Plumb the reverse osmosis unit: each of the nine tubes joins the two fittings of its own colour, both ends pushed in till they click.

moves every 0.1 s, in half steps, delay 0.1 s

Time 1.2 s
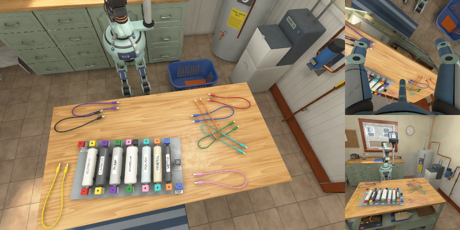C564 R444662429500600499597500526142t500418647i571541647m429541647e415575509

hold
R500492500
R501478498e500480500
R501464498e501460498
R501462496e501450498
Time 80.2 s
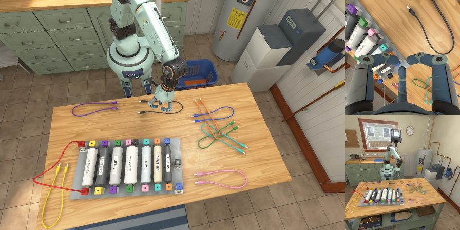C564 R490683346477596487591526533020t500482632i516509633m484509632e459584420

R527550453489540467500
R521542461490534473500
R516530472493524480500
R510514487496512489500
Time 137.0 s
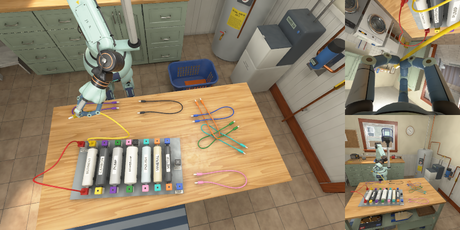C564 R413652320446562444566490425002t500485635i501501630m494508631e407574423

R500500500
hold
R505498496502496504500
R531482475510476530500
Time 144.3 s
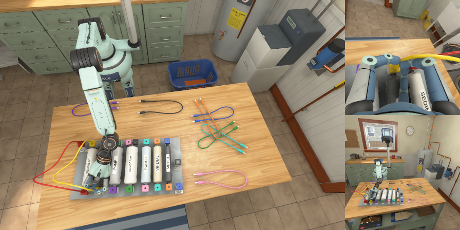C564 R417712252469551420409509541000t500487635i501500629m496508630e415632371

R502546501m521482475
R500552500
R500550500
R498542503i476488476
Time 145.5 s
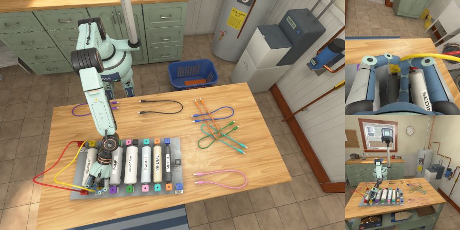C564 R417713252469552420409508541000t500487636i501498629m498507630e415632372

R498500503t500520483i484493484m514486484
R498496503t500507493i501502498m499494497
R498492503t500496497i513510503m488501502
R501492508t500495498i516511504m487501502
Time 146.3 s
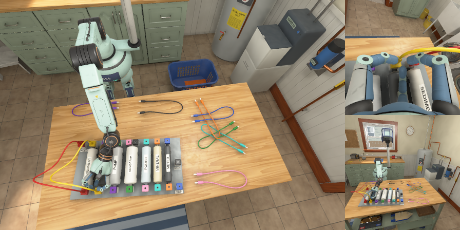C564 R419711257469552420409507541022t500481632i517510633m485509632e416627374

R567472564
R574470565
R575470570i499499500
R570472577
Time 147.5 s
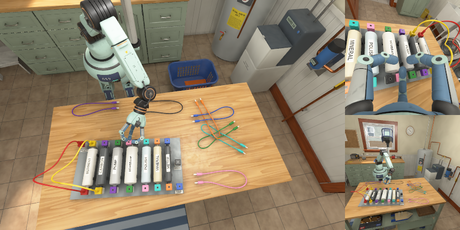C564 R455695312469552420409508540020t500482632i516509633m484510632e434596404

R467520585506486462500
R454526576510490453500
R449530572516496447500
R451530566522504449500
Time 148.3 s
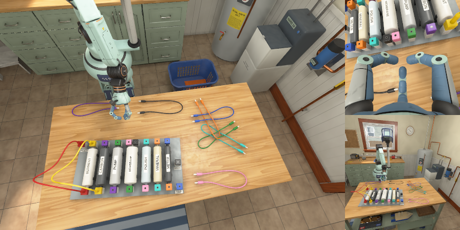C564 R440705343508575434426549547020t500482632i516509633m484510632e413580415

R453530567539526474500
R452532569541530481500
R453530567544530488500
R459526559540528493500
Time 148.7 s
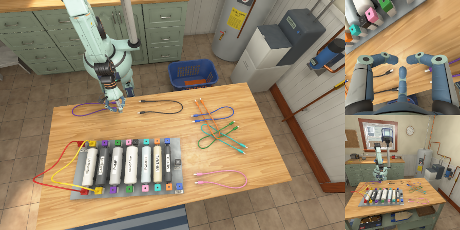C564 R428713360513590459450541576020t500482632i516509633m484510632e404576418

R463524550534524495500
R466524547531524495500
R462526551535528496500
R460528555538530496500
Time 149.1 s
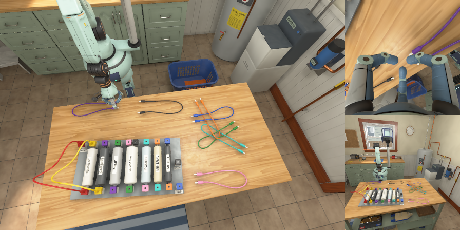C564 R421717371511597479465524591020t500482632i516509633m484510632e402576417

R468522543530524500500
R477516531522516501500
R488508516513508502500
R495504506506504502500
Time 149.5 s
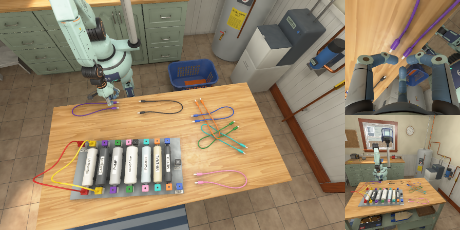C564 R413722381510600500483502599020t500482632i516509633m484510632e400578412

R499502502
hold
hold
R501502496500502500500t500499500i501501500m499500500
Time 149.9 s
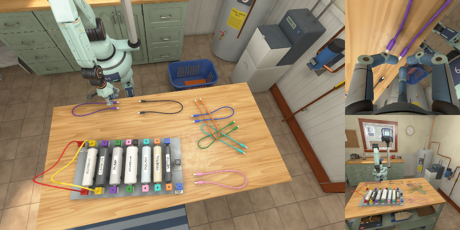C564 R413722382509600501484500599020t500482632i516509633m484510632e400578412

R503516475502508501500t500497500i503502500m497501500
R506530455502516501500
R505540459500512500500
R503540480500506500500
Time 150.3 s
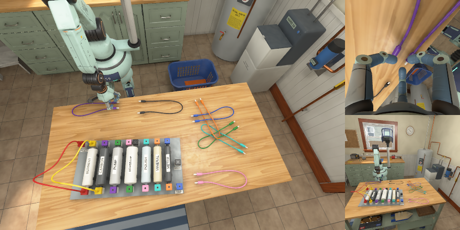C564 R414726376508600501491499600026t500479632i518510633m482510632e401582407

R500528493
R500512497
hold
R500502500
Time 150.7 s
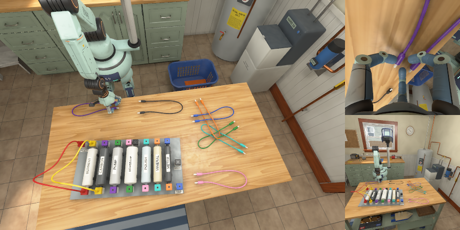C564 R414731374508600502493499600027t500479632i519511633m481511632e402586400

hold
hold
hold
R500502500500500497500
R497506498500502490500
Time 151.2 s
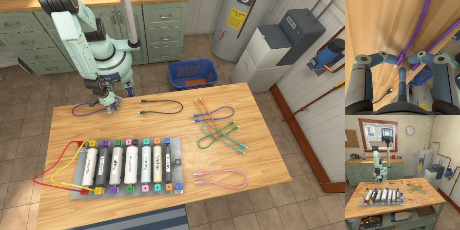C564 R414732374509600501493499600027t500479632i519511633m481511632e402587400

R494508498498502489500
R497506498
R500508500
R502510501
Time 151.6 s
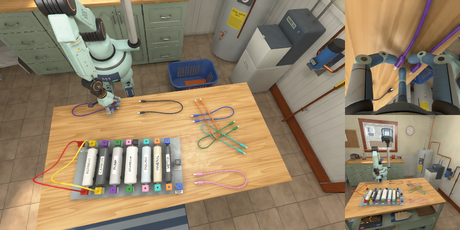C564 R413733373514599500493501600027t500479632i519511633m481511632e400588398

R500508500
R500508500
R500506500
R500506500
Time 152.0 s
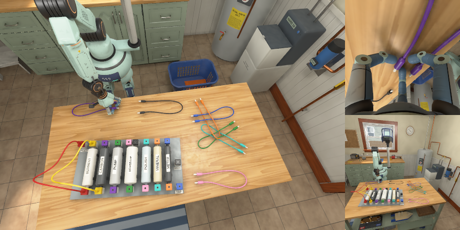C564 R414735374514599500493501600027t500479632i519511633m481511632e401589397

R500506500
R500500500
hold
hold
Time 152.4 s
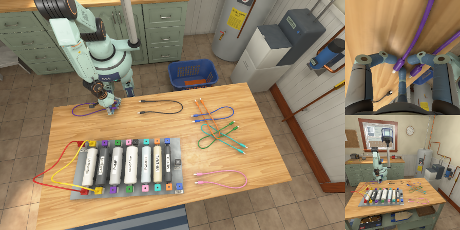C564 R414735374514599500494501600026t500479632i518510632m481511632e401589397

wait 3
Rt500506500i496498501m504498500
hold
Rt500505500i496498500m504498500
Rt500498500i496497500m499500500
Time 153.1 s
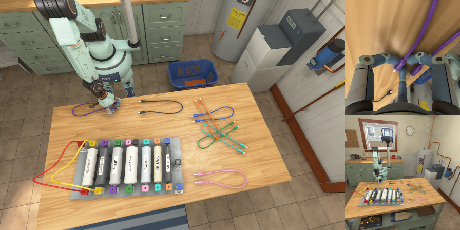C564 R414735374514599500494501600019t500483633i515509633m484510633e401589397

Ri496497500m499500500
Ri496497500
Ri495498500
Ri495498500
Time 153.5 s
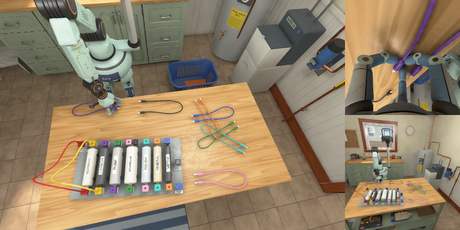C564 R414735374514599500493501600018t500481633i511506633m483510633e401589397

Ri495497500
Ri495497500
Rt500503499i497498498m503498499
Rt500507497i494496494m508495495
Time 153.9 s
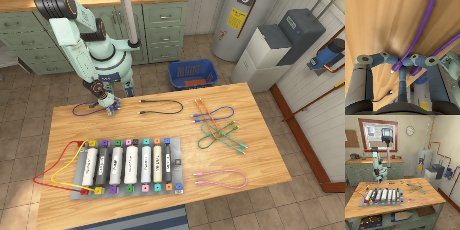C564 R414735374514599500494501600014t500480633i506504634m484509633e401589397

Rt500508496i492495493m509495494
Rm507496496
Rt500508496i492494493m507495496
R500502500t500510495i491493492m507494495
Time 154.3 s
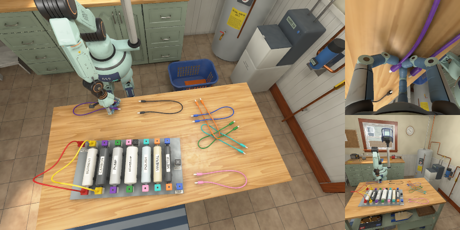C564 R414735374514599500493501600007t500483632i503504631m490508630e401589397

Rt500511494i490492491m508494494
R500502500
Rm507493495
Rt500511494i491492492m507492494
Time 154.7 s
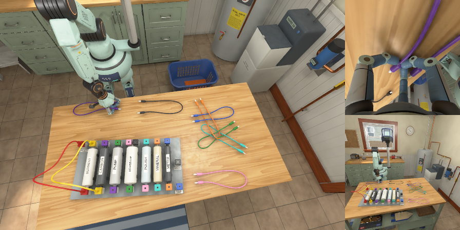C564 R414736374514599500493501600005t500484632i502504630m492508630e401590396

R500502500
Rt500512493i490492491m507492493
R500500500i489491490m508491492
R500494500t500514492i487490488m510490491
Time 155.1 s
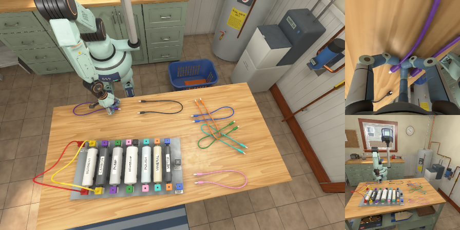C564 R414736374514599500494501600005t500484632i502504631m493508630e401590396

R500488500t500515491i486490487m511490490
R500482500i486489486m512489489
R500476500t500513492i487491489m510491491
R500468500t500511494i490492492m508493494
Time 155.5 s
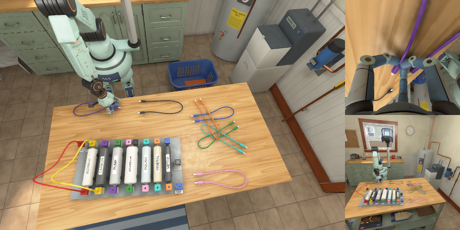C564 R414733374514599500493501600002t500485633i502503631m493507630e400588398

R500466500
R500478500i490492491m508492493
Ri489492490
hold
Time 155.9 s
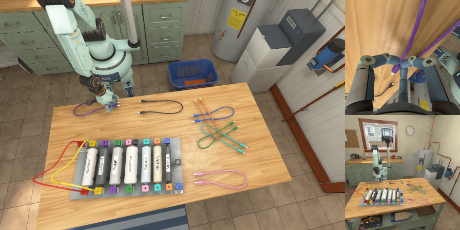C564 R413727374514599500493501600003t500485633i502503632m492508631e400584404

hold
R487480478484502505500
R471456451463504510500
R457436431448506516500t500512492i488492489m510491492
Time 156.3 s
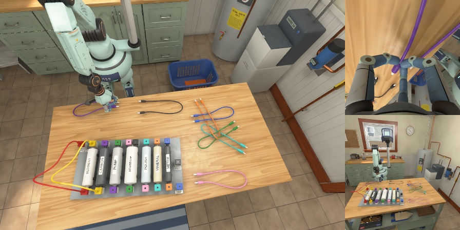C564 R412724370512599492494509599003t500485633i502503632m492508631e399582405

R449426415439506525500
R445422407439506532500t500514491i487491487m511490490
R443418403443508540500t500515490i485490486m513490489
R445422407454510548500i485489485m513489488
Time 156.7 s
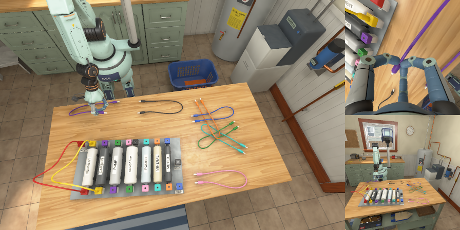C564 R400708350494587451493549587003t500485633i502503632m492508631e398576417

R449426410467514555500
R449426405480524560500
R448422399494536562500t500516489
R450422396505548554500
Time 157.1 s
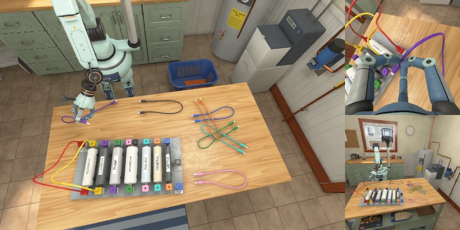C564 R388691329455564438481561577003t500485633i501503632m492507631e401577415

R461428399513552540500
R505474439507524535500m514489488
R558534493496484539500
R586564531488460543500
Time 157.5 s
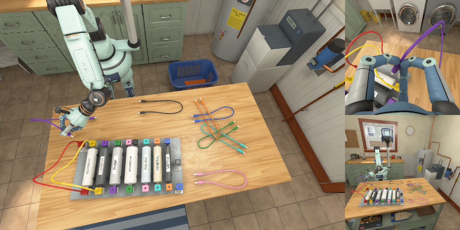C564 R384681313426548454482552583003t500486633i501503632m492507631e408588401

R594572545488452543500t500515490i485490486m513490489
R598558535498462546500t500512492i488491489m510491492
R600534517512478548500t500514491i487490487m511490490
R592518496518492546500t500515489i485490485m513489488
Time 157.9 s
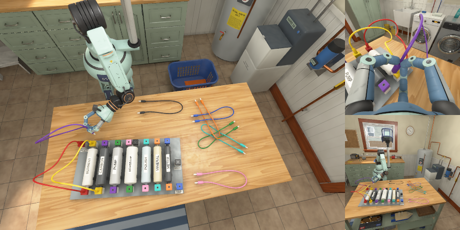C564 R405694321431522431443543571003t500485634i501503632m492508631e424599394

R575514479521496543500t500512492i488491489m510491492
R535528469519498534500i489492490m509492492
R496544465518498523500
R477544471513500512500
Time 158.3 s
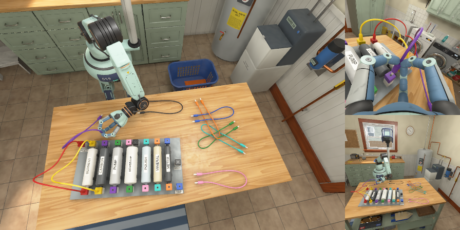C564 R417698316428511432433514573003t500485634i501503632m492508631e436613390

R479530482508500506500t500513491i487491488m511491490
R489518492505498504500m511491491
R494508495t500512492i489492490m509492492
R497504498
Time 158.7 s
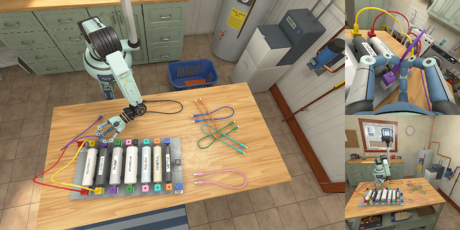C564 R413704312428511432432506573003t500485634i501503632m492508631e435619386

hold
hold
hold
R503508500502502501500
R503516500
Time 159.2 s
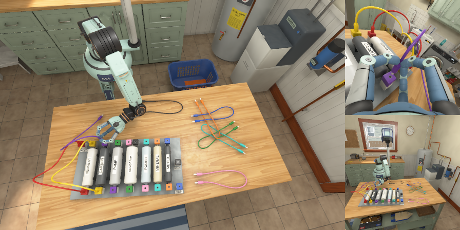C564 R413705312427511432432506573003t500485634i501503632m492508631e435620385

R503516500
R500510500
R497508500
R496506499
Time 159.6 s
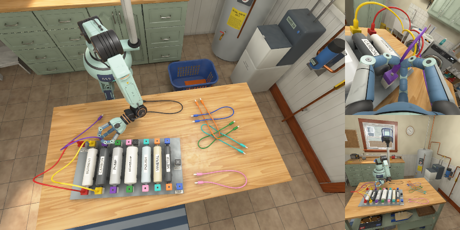C564 R413708312427511432433506574003t500485634i501503632m492508631e436622385

R497508498
R498508499
R500508500
R502508501
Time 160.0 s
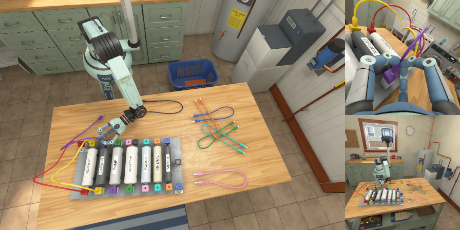C564 R413710312427511432433506574003t500485634i501503632m492508631e436623384

R502510501
R502512501t500513491i487491488m511491490
Rt500515490i486490486m512490489
Rt500516489i484489484m514489487
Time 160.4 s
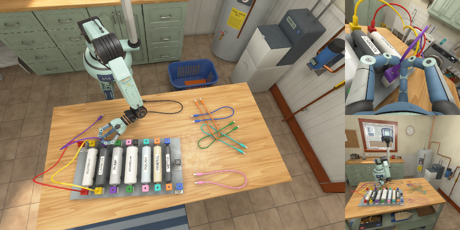C564 R413711312427511432433506574003t500485634i501503632m492508631e436625384

hold
hold
R500510500t500521483i479486475m520485479
R500516500t500523480i476484470m523484474
R500522500t500524480
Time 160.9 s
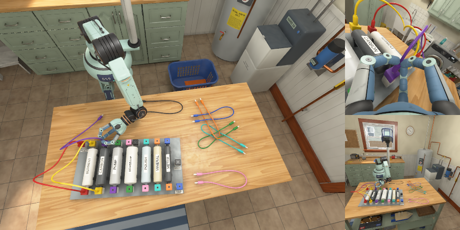C564 R413711312427511432433506574002t500486633i501503632m493507631e436625383

R500526500m523484474
R500530500i475484470
R503530500i475484469
R502536501
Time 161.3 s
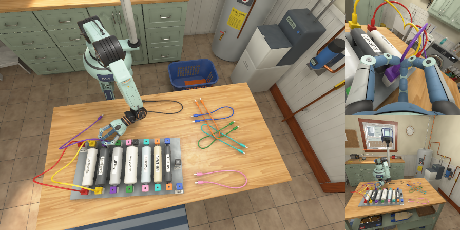C564 R413713312427510432433507574002t500486634i502503632m493507631e437628382

R502542501
R503542500
R503540500507498500500
R503532500
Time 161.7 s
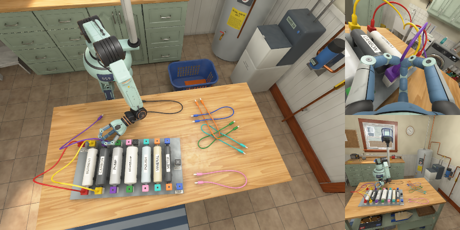C564 R413713312427510432433509574001t500486634i502502632m494507631e437628382

R503524500
R504514501
R504506501m523484473
R503504500
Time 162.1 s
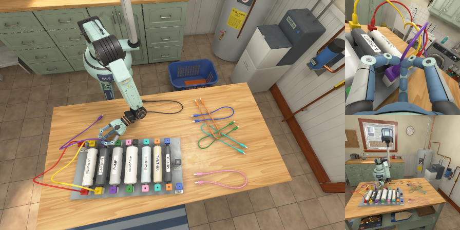C564 R413713312427512432433508573001t500486634i502502632m494507631e436627383

hold
hold
R503502502t500522482i477486473m521485477
R503500502t500512490i490493487m511491488
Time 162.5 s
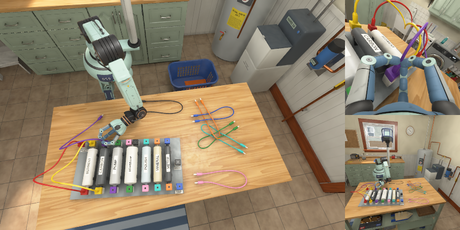C564 R413713312428512432432507573001t500486634i502502632m493507631e436626383

R502494501t500500497i507503498m497499498
R503490502t500496499i513507500m491502501
R508492509t500495499i515507501
R518494516t500496500i512506503
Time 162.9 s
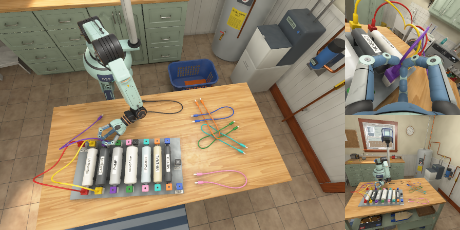C564 R413712312428512432432506573012t500484632i510506631m488509631e436625383

R533494529t500499500i504502501m496500501
R547486544i500500501m499500501
R551476562
R545472571500502497500i499499500
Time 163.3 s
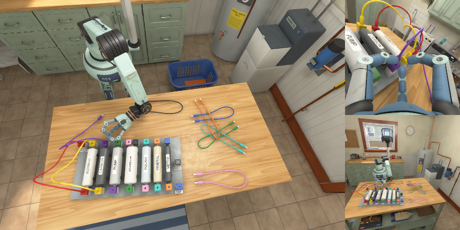C564 R421709320428512432432506573021t500482632i516510633m484509633e441623387

R520484554492508484500
R493498530481516469500
R482506514477522461500
R483506510477524458500
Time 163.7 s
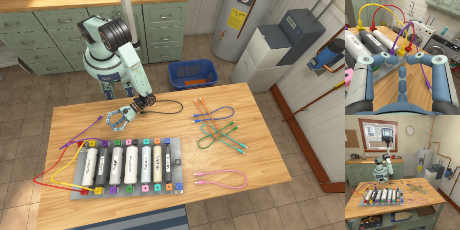C564 R423707330425519437443527577020t500482632i516509633m484509633e443615394

R486506509475524457500
R486504509474526458500
R484504511473528460500
R484504508474528461500
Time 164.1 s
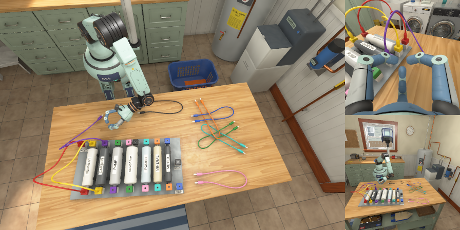C564 R420708332422531446467553578020t500482632i516509633m484509633e441612394

R486504509475528464500
R486504509475530464500
R486504509473532463500
R484502508473532465500
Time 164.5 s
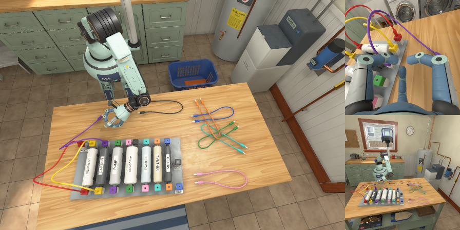C564 R417709334422544456502572569020t500482632i516509633m484509633e436607395

R486504509474534468500
R486504509474536468500
R486504509474536468500
R484504508474536468500
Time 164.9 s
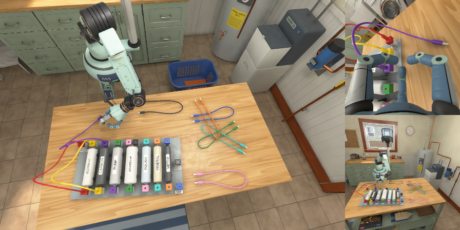C564 R414710336424556466537579549020t500482632i516509633m484509633e432603395

R484504508473538470500
R486504509474540471500
R486504509475540474500
R486504509475540474500
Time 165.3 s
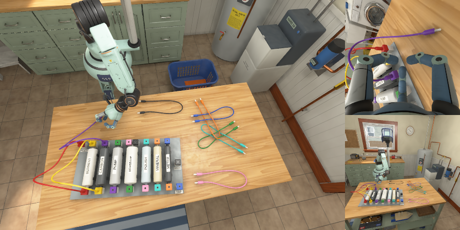C564 R411711338430567475564575518020t500482632i516509633m484509633e427599396

R485504506475540474500
R485504506476542475500
R486504509478542476500
R486504509477544478500
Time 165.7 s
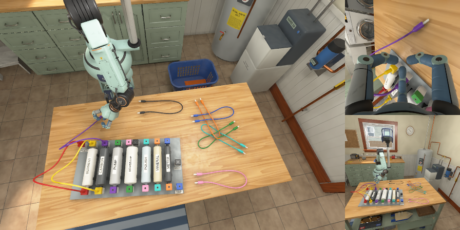C564 R408712341438577484578559479020t500482632i516509633m484509633e420595397

R486504509477544478500
R486504509477546478500
R486504509478546479500
R486504509479546482500
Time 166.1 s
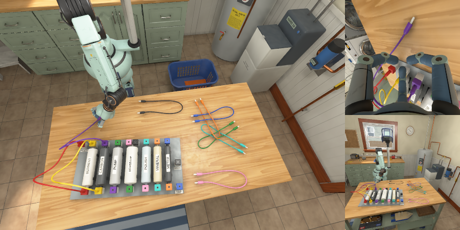C564 R405714343447584490573539444020t500482632i516509633m484509633e415592398

R484502508479546482500
R487504508482542484500
R491502506490528490500
hold
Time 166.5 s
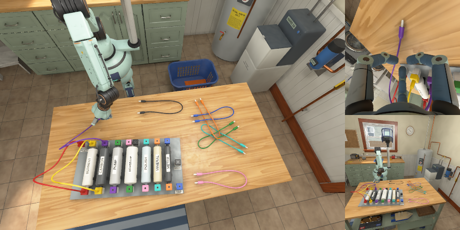C564 R402714344454588493557524421020t500482632i516509633m484509633e412590398

R500500500
hold
R500500500498502499500
R495502504490520493500
R488504509485538486500
